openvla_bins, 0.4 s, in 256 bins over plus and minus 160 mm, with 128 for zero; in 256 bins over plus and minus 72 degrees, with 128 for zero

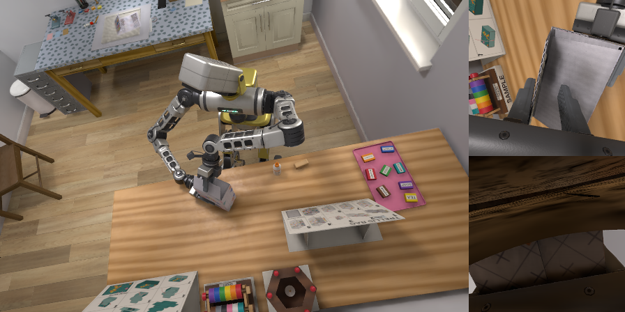R -82 183 1190, 89 39 -24, 45 -82 34, 80. L -108 128 1051, -13 82 55, 46 -44 77, 31. Base. Camera 1178, -16 -43 -89

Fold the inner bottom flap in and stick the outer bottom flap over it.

128 128 128 128 128 128 181 134 110 125 131 130 127 72 128 128 128
